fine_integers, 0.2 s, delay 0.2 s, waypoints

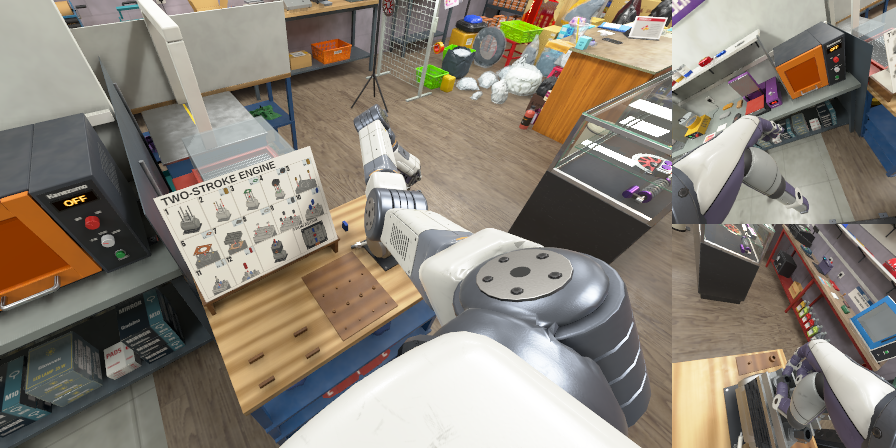R 471 -678 242, 0 0 -100, -83 -56 0, 2, tips 19 35 106, 18 59 109, 7 45 63, -11 43 56, -22 41 51. L 396 467 514, 0 -17 -98, -100 -1 0, 96, tips 15 12 123, 21 -106 124, 4 -106 125, -13 -107 122, -28 -104 102. Base. Head -44 47. Camera 108 -55 817, 49 -48 -73, -70 -72 0
47109,-67834,24222,27740,-14727,69,152,1884,3522,10639,1821,5855,10850,679,4494,6273,-1053,4317,5581,-2189,4149,5104,39556,46695,51412,21366,-21244,1875,9600,1502,1197,12309,2111,-10565,12424,400,-10618,12530,-1256,-10691,12154,-2816,-10436,10223,0,0,0,-7696,8189

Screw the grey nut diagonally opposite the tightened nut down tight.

46974,-68260,24222,31117,-4635,10,1214,1795,2749,10655,1713,6522,10840,679,4394,6823,-1053,4167,5931,-2189,4098,5404,39482,46660,51365,21366,-21290,1839,9600,1501,1197,12309,2112,-10564,12424,400,-10618,12530,-1257,-10691,12154,-2816,-10436,10223,2,5,1,-7617,8203
